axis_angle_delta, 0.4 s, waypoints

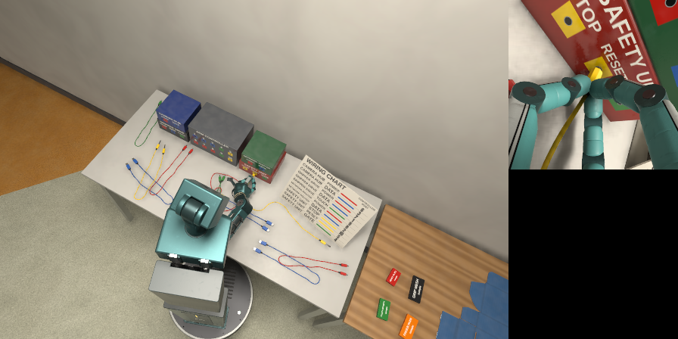R 535 -130 844, 89 -31 -35, -12 -88 47, 1, tips 0 -11 151, 4 2 149, -9 5 152. Base. Camera -265 -141 2449, 47 0 -88, 15 -99 8

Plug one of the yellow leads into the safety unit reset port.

position: 1.1 -0.4 0.0; rotation: -0.71 -0.69 0.13 0.1; gripper: 0.0; thumb: 0.0 0.6 -0.3; index: -0.5 -0.3 -0.2; middle: 0.9 -0.5 -0.5
